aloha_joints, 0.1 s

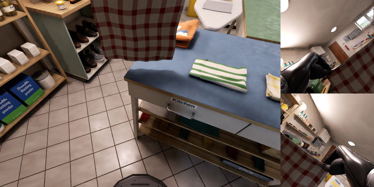R joints 130 41 -84 92 56 -52 53, 612 -131 1346, 74 19 -65, 62 16 76, 0, tips 16 39 125, 22 51 126, 3 48 126, -13 47 122, -28 49 109. L joints 113 38 -59 91 50 -62 41, 616 138 1346, 74 -21 -64, -62 17 -77, 0, tips 15 -42 126, 21 -52 126, 4 -51 127, -13 -47 122, -28 -49 109. Torso joints 227. Base. Head 0 46. Camera 124 1 1307, 62 0 -79, 0 -100 0
[1.979, 0.655, -1.036, 1.593, 0.878, -1.074, 0.722, 0.00, 0.015, -0.042, 0.126, 0.021, -0.052, 0.126, 0.004, -0.051, 0.127, -0.013, -0.047, 0.122, -0.028, -0.049, 0.109, 2.273, 0.711, -1.464, 1.603, 0.985, -0.915, 0.928, 0.00, 0.016, 0.039, 0.125, 0.022, 0.051, 0.126, 0.003, 0.048, 0.126, -0.013, 0.047, 0.122, -0.028, 0.049, 0.109, 0.227, 0.000, 0.000, 0.000, -0.001, 0.799]

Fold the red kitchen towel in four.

[1.979, 0.653, -1.037, 1.590, 0.877, -1.074, 0.722, 0.00, 0.016, -0.060, 0.120, 0.021, -0.042, 0.122, 0.004, -0.046, 0.124, -0.013, -0.047, 0.122, -0.028, -0.049, 0.109, 2.272, 0.711, -1.464, 1.602, 0.985, -0.913, 0.927, 0.00, 0.017, 0.055, 0.120, 0.020, 0.040, 0.122, 0.004, 0.044, 0.124, -0.013, 0.047, 0.122, -0.028, 0.049, 0.109, 0.227, 0.005, -0.051, 0.124, -0.001, 0.799]
